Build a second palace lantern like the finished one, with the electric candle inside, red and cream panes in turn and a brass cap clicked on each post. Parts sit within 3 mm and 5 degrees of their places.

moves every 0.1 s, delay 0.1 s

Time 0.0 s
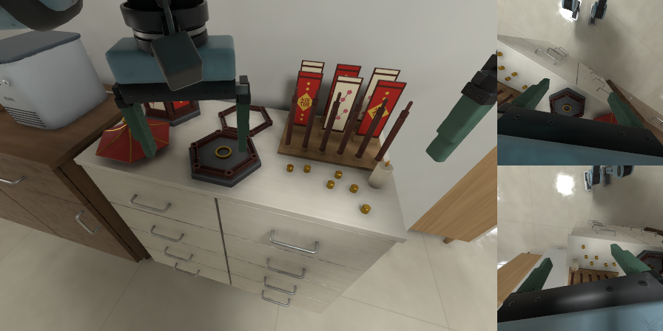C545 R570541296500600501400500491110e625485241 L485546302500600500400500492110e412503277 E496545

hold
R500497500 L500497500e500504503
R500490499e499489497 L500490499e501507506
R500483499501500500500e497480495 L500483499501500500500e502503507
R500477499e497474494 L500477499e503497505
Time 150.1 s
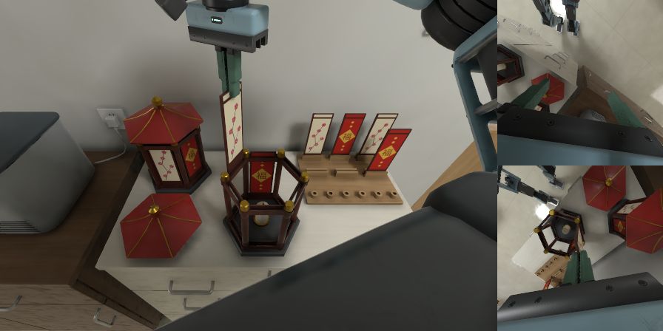C546 R494545338501600500413501549004e567506323 L428552258500600500408500461110e368521216 E477546

R500501500
R500504500
R500505500
R500505500500501500500
R500505500
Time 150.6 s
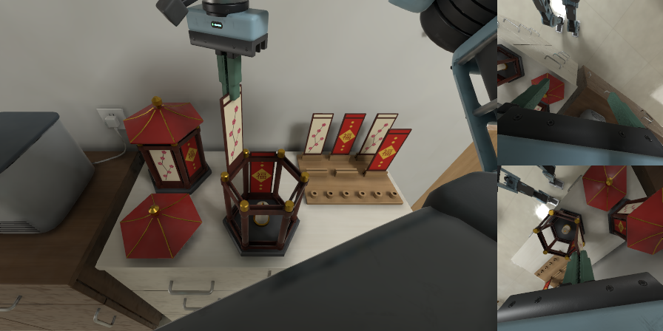C546 R494547338501600500413501549004e567506323 L428552258500600500408500461110e368521216 E477546

R500506500
R500504500
hold
R500500500
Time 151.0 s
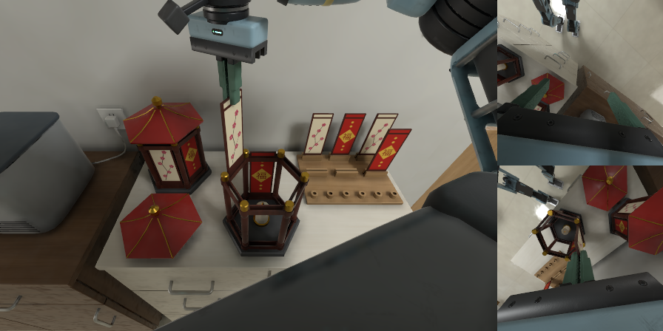C546 R494549338501600500413501550004e568507323 L428552258500600500408500461110e367521216 E477546

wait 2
R500513500
R500527500
R500537500e505513505
R500541500
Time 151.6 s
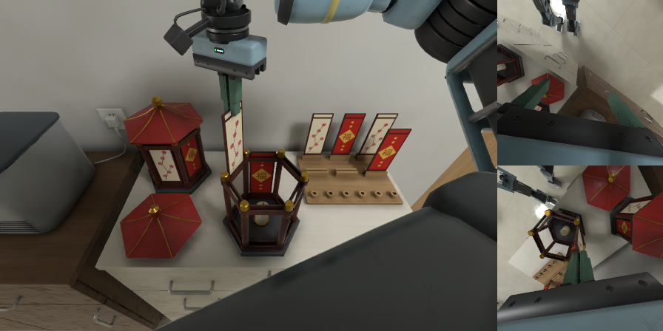C546 R493556338501600500413501549004e568510324 L428552258500600500408500461110e367521216 E477546

R500544500500499501500
R500544499
R500541499
R500537500
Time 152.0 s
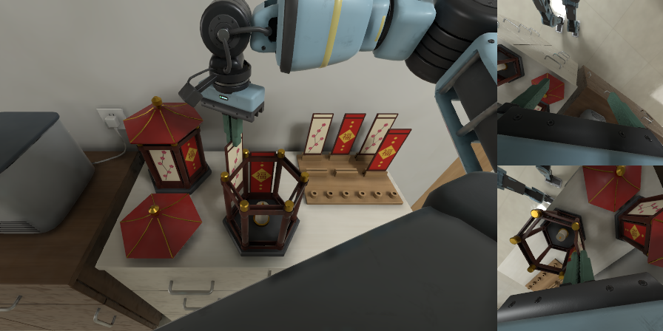C546 R493576338500600500413500549004e570518327 L428552258500600500408500461110e367521216 E477546

R500526500
R500517500
R500513500e499502501
R500512500
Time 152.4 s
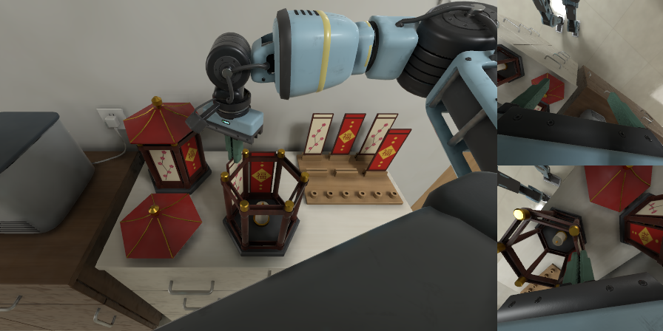C546 R493587338500600500413500549004e570524329 L428552258500600500408500461110e368521216 E477546

R500511500
R500510500
R500507500
hold
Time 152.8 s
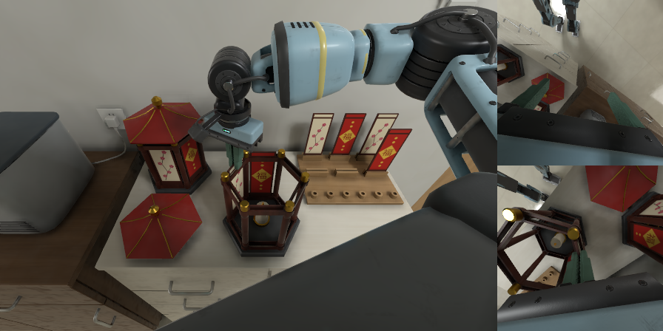C546 R493591338500600500413500549004e570525329 L428551258500600500408500461110e368521216 E477546

hold
R500500500500500500520
R501498500500501500500
R504487501500504500500
R509477503500507500500
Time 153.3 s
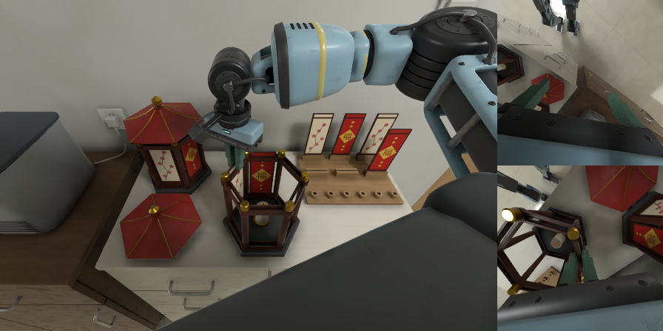C546 R494591338500600500413500549018e570525329 L428552258500600500408500461110e368521216 E477546

R525481508500510500500
R542492513499512500500
R550498516499512500500e543501489
R551500516500512500500
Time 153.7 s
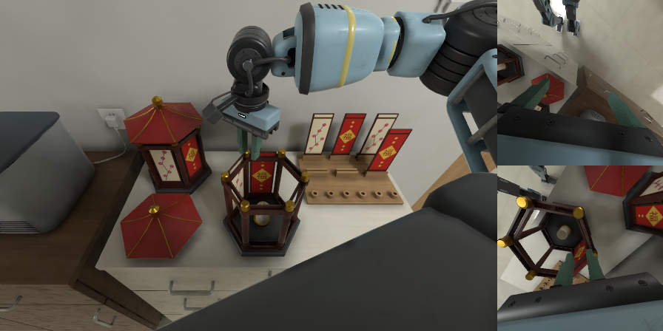C546 R504584341500600500421500561024e580523327 L428552258500600500408500461110e368521216 E477546

R549500515500512500500
R550502515500512499500
R549500516500512499500
R550500516500512499500
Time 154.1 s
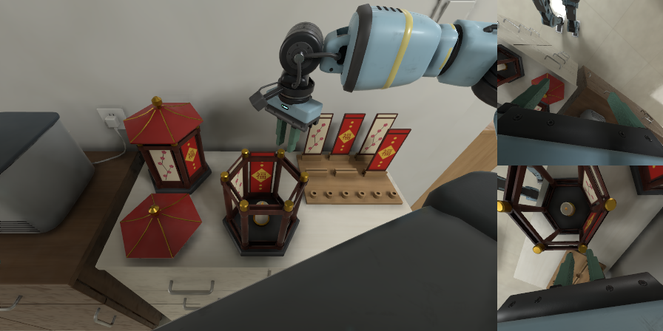C546 R526584349500600500434500575024e598526321 L428552258500600500408500461110e367521216 E477546

R550500516500512500500e531506481
R550501516500512500500e528505481
R550500516500512499500
R550500515500512499500
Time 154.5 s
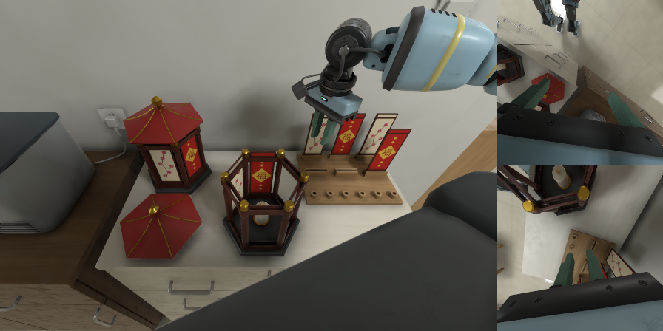C546 R548584356500600500449500586024e612529313 L428552258500600500408500461110e367521216 E477546

R549500516500512500500
R549501515500512500500
R550500515500512499500
R549500516500512499503
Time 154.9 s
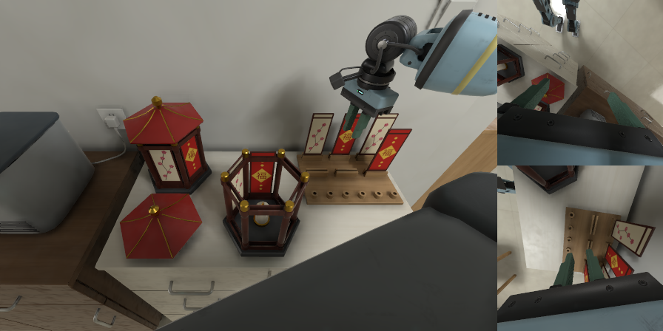C546 R570584363500600499465501594024e622533305 L428552258500600500408500461110e368521216 E477546

R549500516500512499500
R550500515500512499500e507502492
R550500515501512500500e505499494
R547501515501511500500
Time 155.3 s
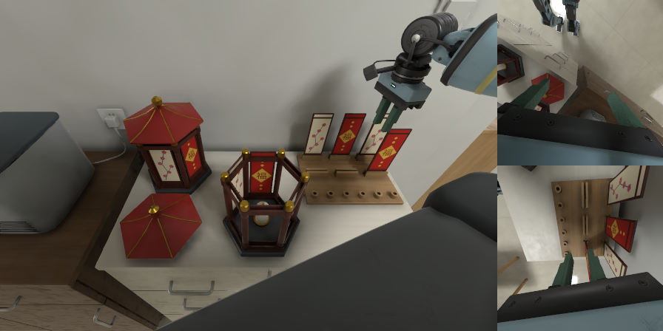C546 R592584370500600499483501599027e626535301 L428552258500600500408500461110e368521216 E477546

R536507511500509499500
R522514507500507499500
R510510504
hold
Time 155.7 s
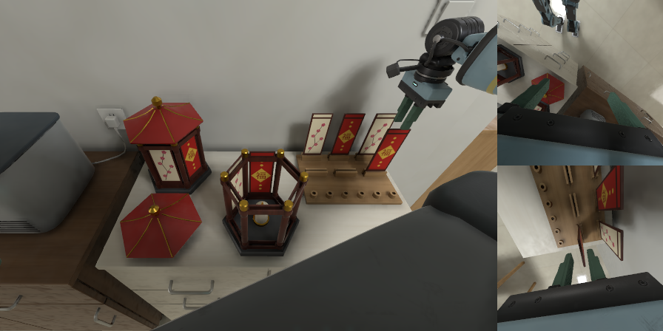C546 R608587375500600499497501600027e626536301 L428552259500600500408500461110e367521216 E477546

hold
R500500500
hold
hold
hold
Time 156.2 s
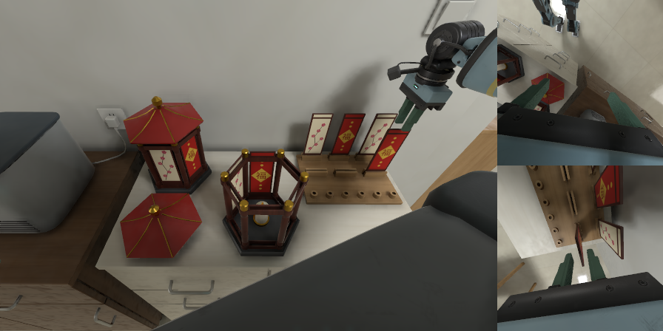C546 R609588376500600499498501600027e626537301 L428552259500600500408500461110e367521216 E477546

R499506500500501500500
R499512500
R500512500
R500508501
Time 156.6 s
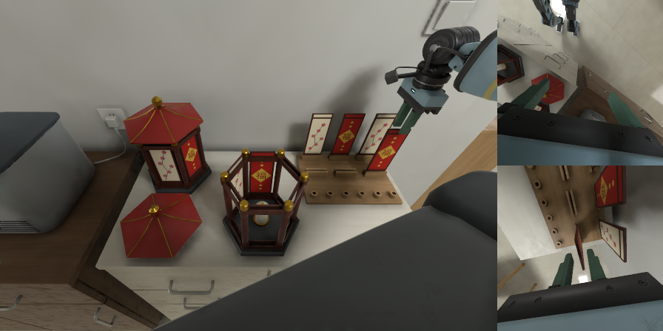C546 R609592376500600499499501600027e626537301 L428552259500600500408500461110e367521216 E477546

R500504500
hold
hold
R500500500500500500473
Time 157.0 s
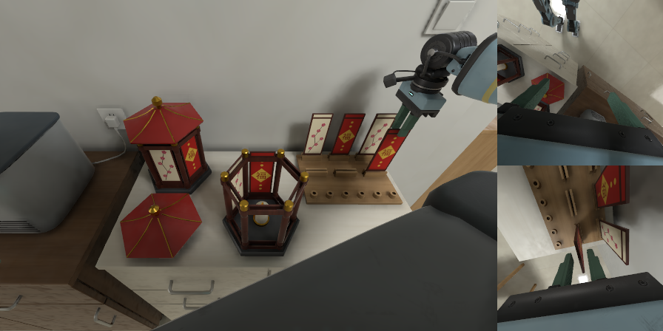C546 R609593376500600499499501600027e626538301 L428552259500600500408500461110e367521216 E477546

hold
hold
hold
R500498500
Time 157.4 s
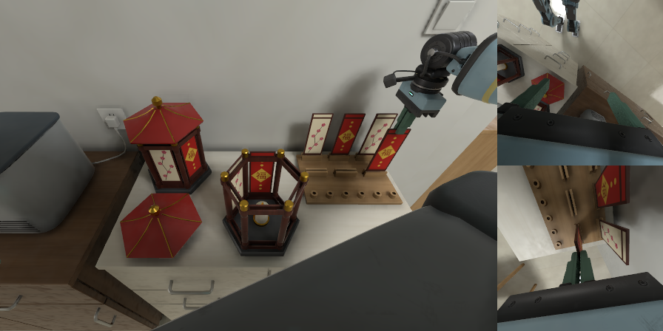C546 R609593376500600499499501600004e626538301 L428552259500600500408500461110e367521216 E477546

R500489501
R500477501
R497467499501503500500
R492462496501507500500
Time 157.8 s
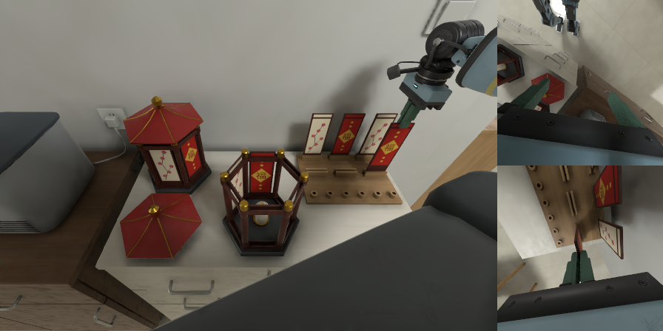C546 R609586376500600499500501600004e626537301 L428552258500600500408500461110e367521216 E477546

R482461492500509500500
R471462487499510500500
R463467483499511500500
R459470481500511500500e497489502
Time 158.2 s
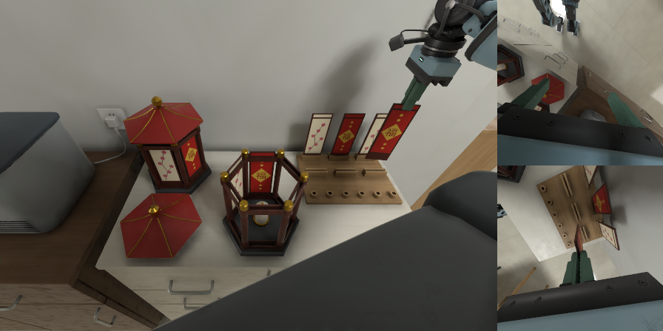C546 R599570371500600500514500599004e626533301 L428552259500600500408500461110e367521216 E477546

R458472480500511500500e496487502
R459473479500511501500
R459473480500510501500
R458473481499510500500
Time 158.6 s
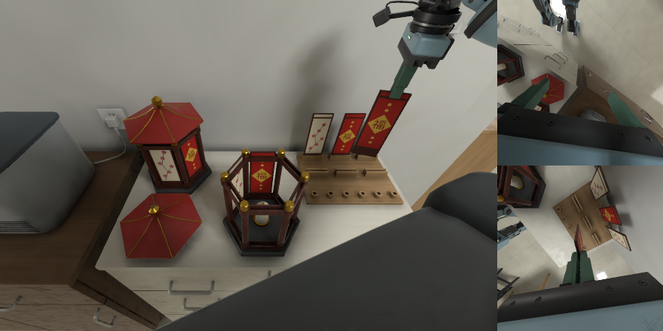C546 R581557362500600500530499595004e624528302 L428552258500600500408500461110e368521216 E477546

R457474480499511500500
R457476480500511500500
R456479479500511501500e484479508
R455481478500512501500
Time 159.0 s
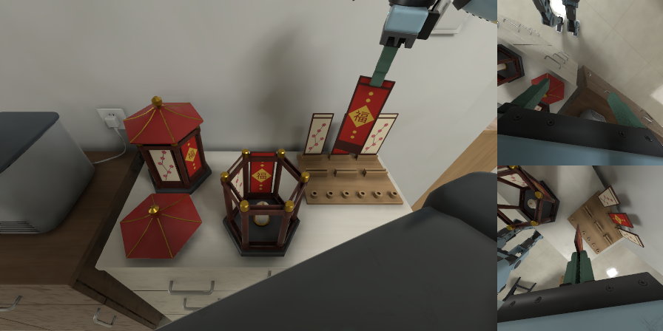C546 R563546353501600500545499589004e618522306 L428552258500600500408500461110e368521216 E477546

R454484478500512500500
R454488479499511500500
R452490478500511501500
R452493477500511501500e473480509
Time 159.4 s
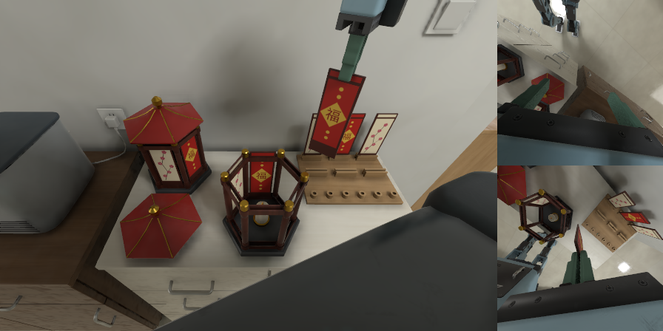C546 R542540343501600500560499580004e608513310 L428552258500600500408500461110e368521216 E477546

R452496477500511500500e471479507
R452498477500511500500e468481508
R452500477500511501500e467483507
R452502477500511501500e464483506
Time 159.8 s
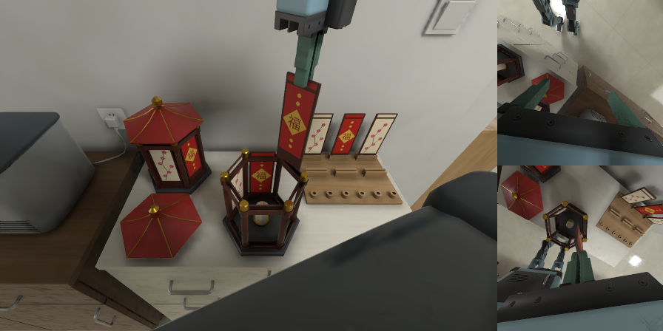C546 R521538333501600501572499569004e595504314 L428552258500600500408500461110e367521216 E477546

R452501477500511501500e462483504
R453502477500510500500e460484502
R459507481500510500500e465489502
R467511485500509501500e472493501
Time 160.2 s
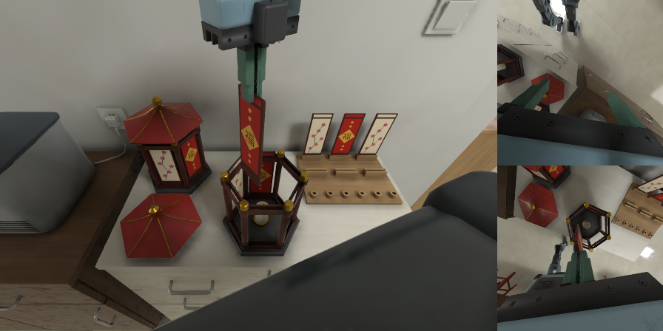C546 R500539322501600501582499557004e578497316 L428552258500600500408500461110e367521216 E477546

R483514492499506501500
R496512498
R501508500
R501504500
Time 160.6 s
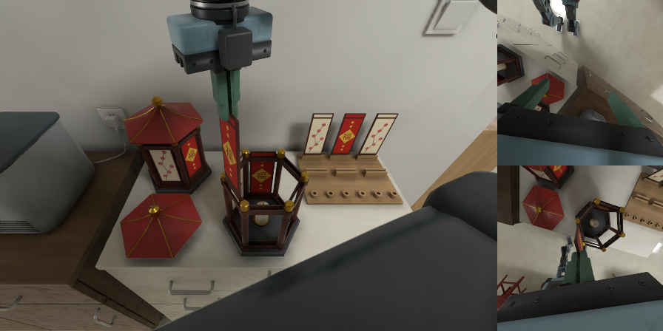C546 R494545319500600500586500550004e571496316 L428552258500600500408500461110e367521216 E477546

hold
hold
hold
hold
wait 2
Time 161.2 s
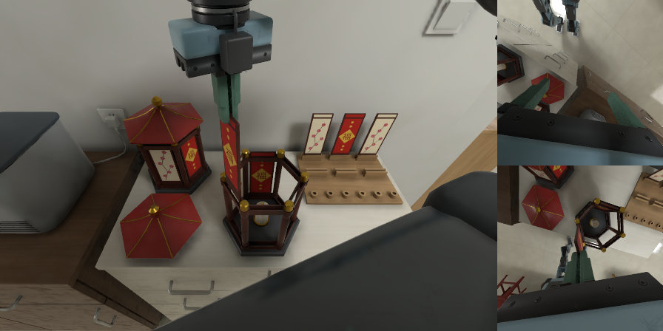C546 R494545319500600500586500551004e571496317 L428552258500600500408500461110e367521216 E477546

R499502499500499499500
R499504499
R500505499
R501505500
R500504500
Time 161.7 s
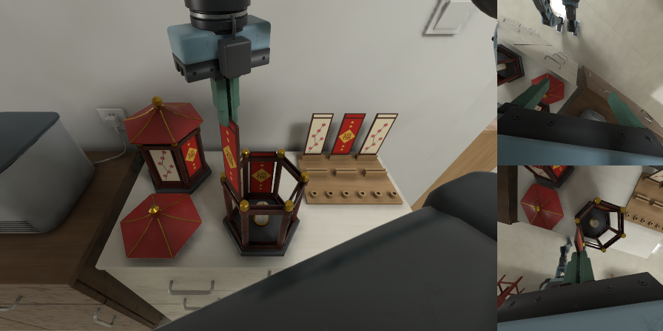C546 R494547319501600500586499551004e570496317 L428552258500600500408500461110e368521216 E477546

R500503500
hold
hold
R500500500
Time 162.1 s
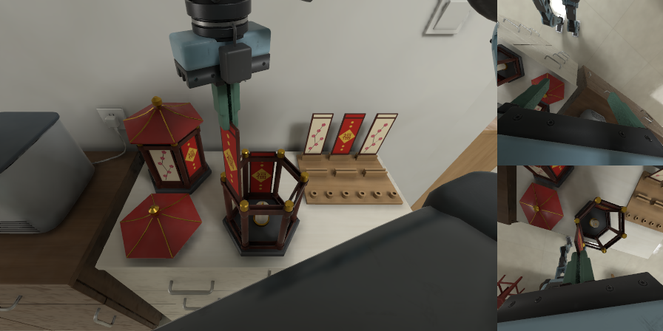C546 R494548319501600500586499551004e570497317 L428552258500600500408500461110e368521216 E477546

hold
R500507500
R500519500
R500531500
R500540500
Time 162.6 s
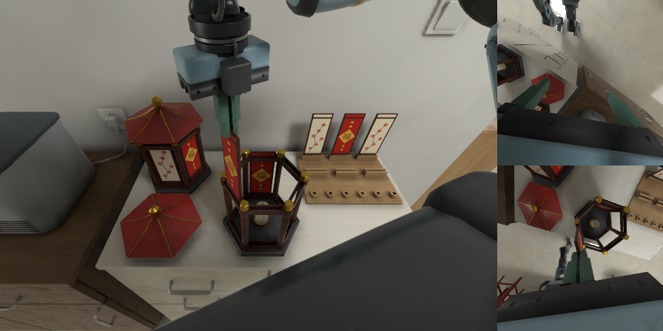C546 R494554319501600500586499551004e570499318 L428552258500600500408500461110e367521216 E477546

R500543500
R500544500500499500500e496514508
R500543500
R500540499
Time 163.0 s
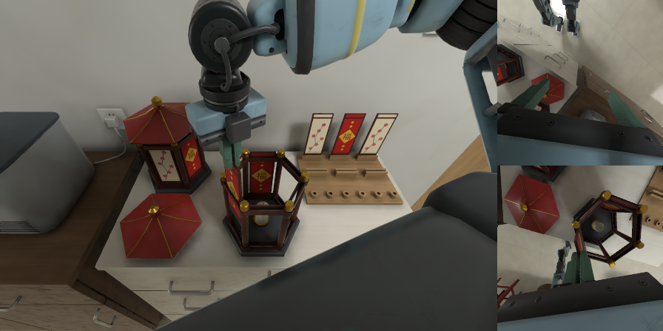C546 R494573318501600500585499552004e570505322 L428552258500600500408500461110e368521216 E477546

R500532500
R501523500
R500515500
R500512500
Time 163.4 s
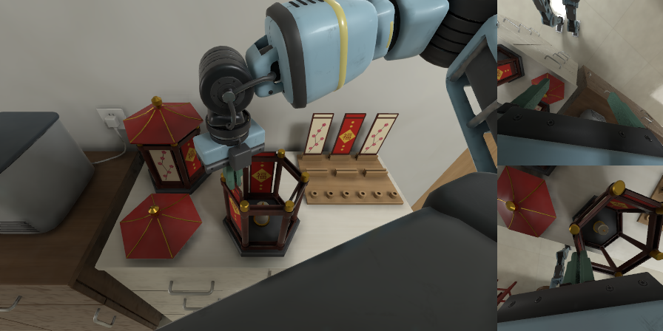C546 R494585318501600500585499552004e568511325 L428552258500600500408500461110e368521216 E477546

R500512499
R500511500
R500508500
R500504500
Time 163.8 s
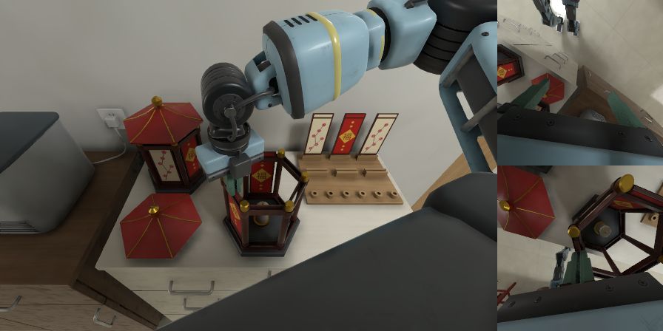C546 R494590318501600500585499552004e567514326 L428552258500600500408500461110e368521216 E477546

hold
hold
R500500500500500500520
hold
hold
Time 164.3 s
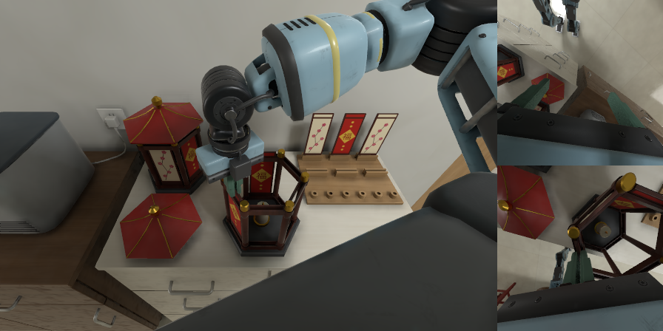C546 R494591318501600500585499552006e567514326 L428552258500600500408500461110e368521216 E477546

hold
R501493502500498500500
R503481504500493500500
R511478513500489500500
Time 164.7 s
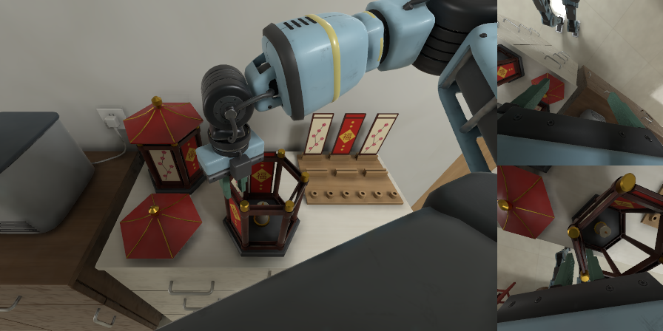C546 R494590318501600500585499553024e568514326 L428552258500600500408500461110e368521216 E477546

R524487528500487500500e527500496
R533496538500486500500
R536499541500485500500
R535501541500485500500
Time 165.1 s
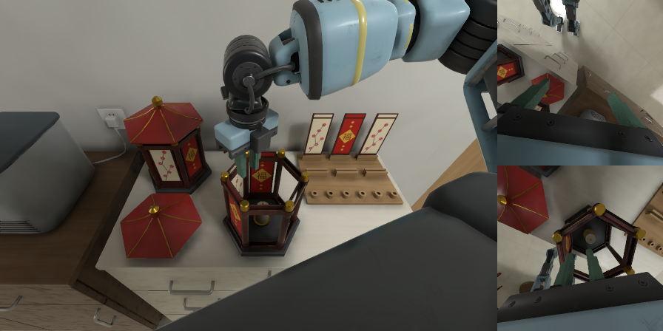C546 R503584329501600500573499568024e578514325 L428552258500600500408500461110e368521216 E477546

R535501540501485500500
R535500540501485500500e523508494
R535500541500485499500e518507495
R535501541500485499500e515508496
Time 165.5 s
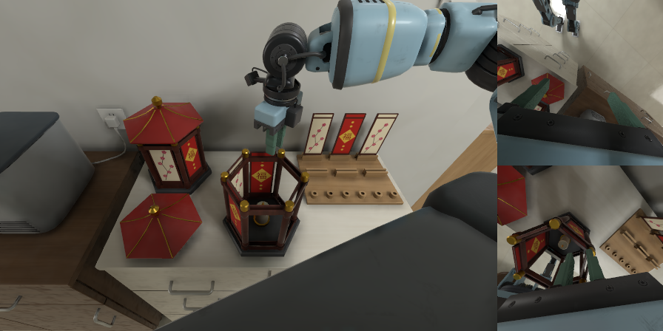C546 R518584347500600500556500583024e591520323 L428552258500600500408500461110e368521216 E477546

R535502540500485500500e513509497
R535500540501485500500e510507497
R535500540501485500500
R535500540500485500503
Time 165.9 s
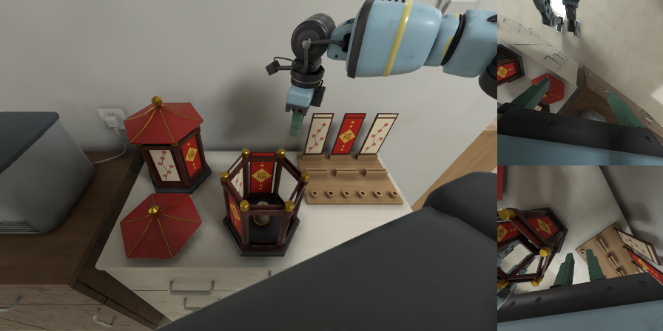C546 R534584365500600500536500593024e596523321 L428552258500600500408500461110e367521216 E477546

R535502540500485499500
R534501541501485499500
R535500541501485500500
R529504533500487500500
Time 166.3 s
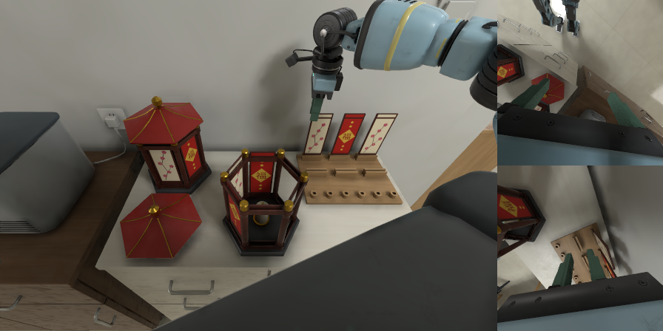C546 R549585384501600500514500599027e596527323 L428552258500600500408500461110e367521216 E477546

R520510523500490500500
R510511513501493500500
R503506506
hold
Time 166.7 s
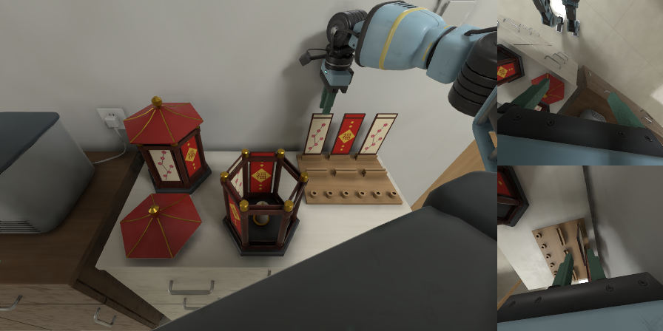C546 R558588394500600499499501600027e591530325 L428552258500600500408500461110e367521216 E477546

hold
hold
hold
R500507500
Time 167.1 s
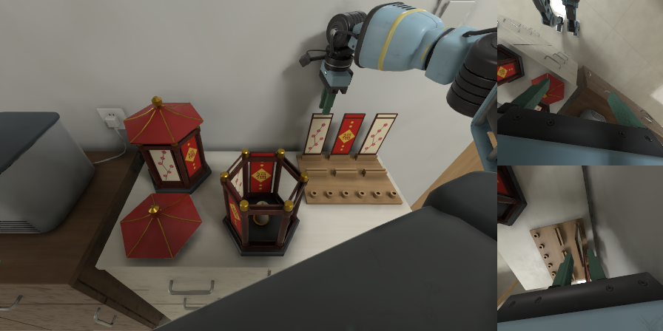C546 R558589395500600500498500600027e591531325 L428552258500600500408500461110e367521216 E477546

R500513500
R500513500
R500508500
R500504500
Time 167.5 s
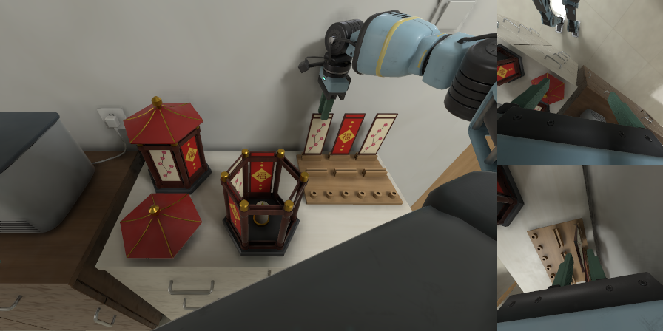C546 R558593395500600500498500600027e591532325 L428552258500600500408500461110e367521216 E477546

hold
hold
R500500500500500500473
hold
hold
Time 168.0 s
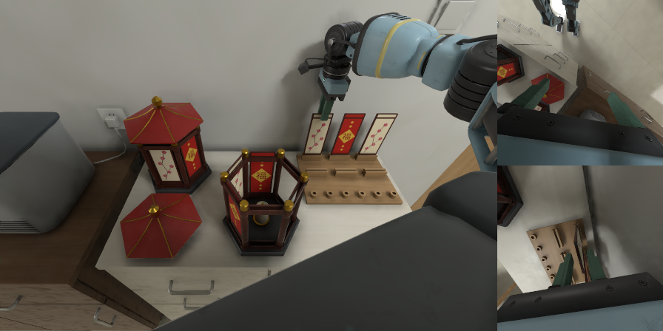C546 R558594395500600500498500600024e591533325 L428552258500600500408500461110e367521216 E477546

hold
R500500500
hold
R499499500
R500490500
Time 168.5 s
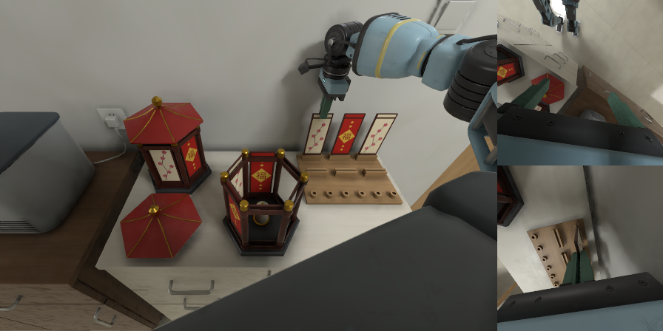C546 R558594395500600499498501600004e591533326 L428552258500600500408500461110e367521216 E477546

R500479501500501500500e498488499
R500471500500504500500
R499468496501507499500
R498466487501512500500
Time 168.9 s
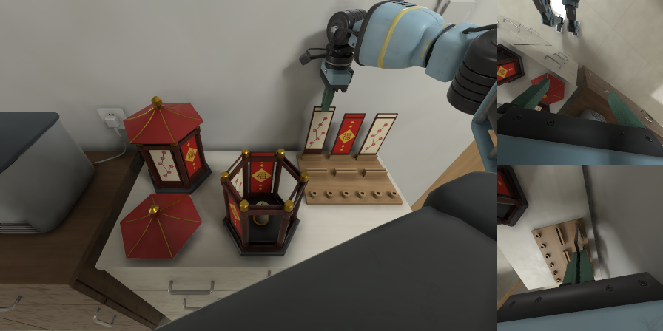C546 R558586394500600499501501600004e591529325 L428552258500600500408500461110e367521216 E477546

R496467476500516500500
R494470466499518500500
R492474459499518500500
R490476456500518500500
